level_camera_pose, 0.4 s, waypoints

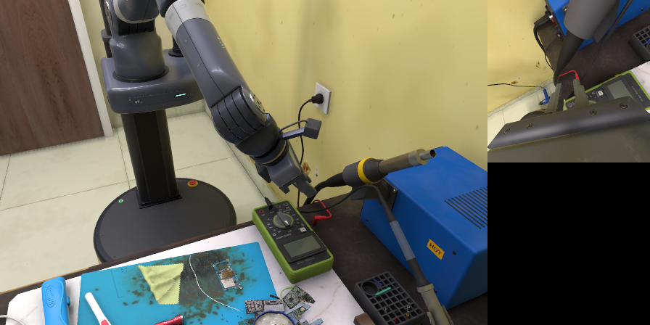R 119 444 546, 58 79 20, 19 11 -98, 21. Camera 541, -1 58 82, 100 1 0
R530611387558579520519511402021

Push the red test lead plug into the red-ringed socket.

R532615387559578520519511402021
